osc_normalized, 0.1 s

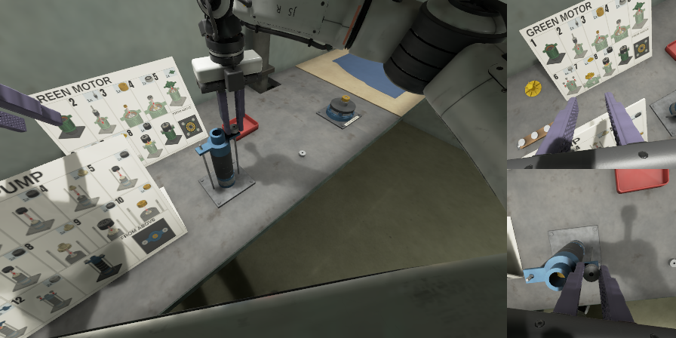R 528 -21 216, 0 1 -100, 25 -97 -1, 24. L 456 315 332, 56 9 -82, 15 -99 0, 43. Base. Camera 144 -12 528, 60 -10 -79, -16 -99 0

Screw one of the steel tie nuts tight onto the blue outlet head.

[0.001, 0.005, 0.000, -0.001, 0.003, -0.320, 1.00, 0.000, 0.000, 0.000, 0.000, 0.000, 0.000, 0.32, 0.000, 0.000, 0.000]
